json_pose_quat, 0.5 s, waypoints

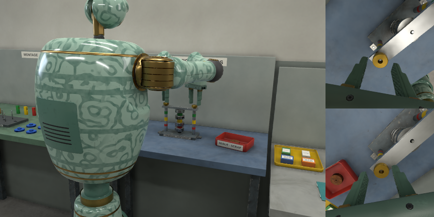R 594 -142 1043, 0 0 -100, 37 93 0, 46. L 568 18 1044, 1 -1 -100, -72 -70 0, 46. Base. Camera -737 -712 1372, 84 48 -25, 50 -87 1
{"right": {"position": [0.594, -0.142, 1.043], "rotation": [0.000, 0.188, 0.982, 0.001], "gripper": 0.046}, "left": {"position": [0.568, 0.018, 1.044], "rotation": [0.003, 0.921, -0.390, 0.004], "gripper": 0.046}, "base": [0.000, 0.000, 0.000]}

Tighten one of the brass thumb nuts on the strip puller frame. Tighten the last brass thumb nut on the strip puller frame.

{"right": {"position": [0.558, -0.231, 1.071], "gripper": 0.060}, "left": {"position": [0.505, 0.091, 1.068], "rotation": [0.003, 0.921, -0.389, 0.003], "gripper": 0.060}}
